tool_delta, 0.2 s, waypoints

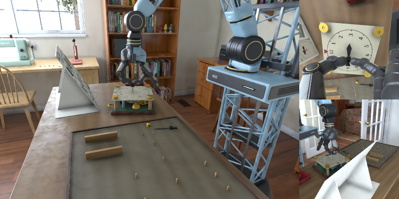R -75 276 874, -4 100 2, 99 3 11, 8, tips 0 -18 158, 30 116 164, 0 13 160, -30 110 168. Base. Camera 396, 1 38 93, 100 -2 0

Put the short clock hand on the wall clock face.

R500502506500500500492t500503498i500500500m500496498r500501500 B500500500
